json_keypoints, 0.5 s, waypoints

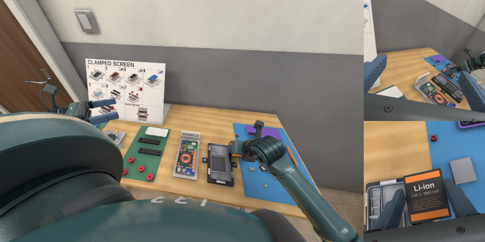R 499 18 54, 53 27 -80, 46 -89 0, 60. L 258 431 249, 87 -49 -7, -48 -86 17, 110. Base. Camera 98 46 513, 61 40 -68, 55 -84 0
{"right": {"points": [436.0, -14.4, 150.4, 480.9, 54.2, 54.0, 517.7, -17.3, 53.8]}, "left": {"points": [154.3, 489.8, 257.8, 227.5, 374.7, 260.4, 289.4, 486.9, 238.5]}, "base": [0.0, 0.0, 0.000]}

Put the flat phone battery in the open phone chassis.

{"right": {"points": [352.6, 31.2, 139.3, 401.5, 95.2, 42.5, 432.8, 25.5, 42.4]}, "left": {"points": [154.2, 489.7, 258.1, 227.5, 374.6, 260.6, 289.3, 486.9, 238.8]}, "base": [0.0, -0.1, 0.000]}
